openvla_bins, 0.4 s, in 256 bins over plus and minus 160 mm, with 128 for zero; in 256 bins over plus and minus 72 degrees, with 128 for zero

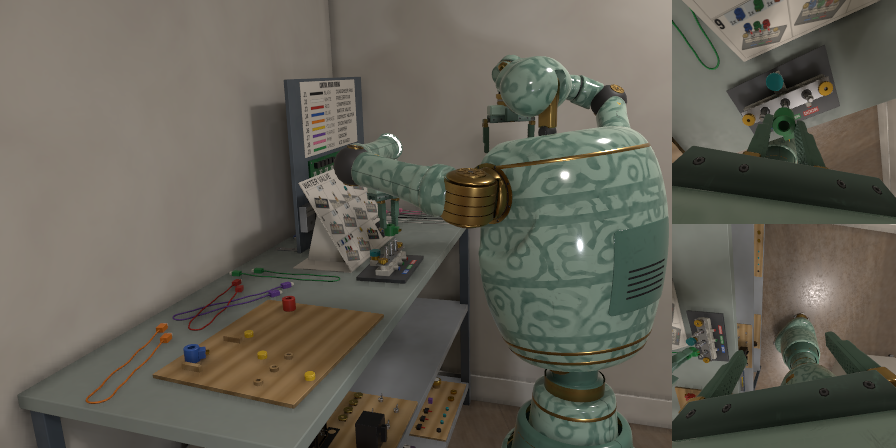R 489 -216 1655, 6 97 23, 100 -5 -6, 110. L 152 -4 1668, 7 97 24, 84 -18 51, 31. Base. Camera 537, -6 -97 -23

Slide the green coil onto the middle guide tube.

128 128 128 128 128 128 255 131 137 133 128 127 127 1 128 128 128
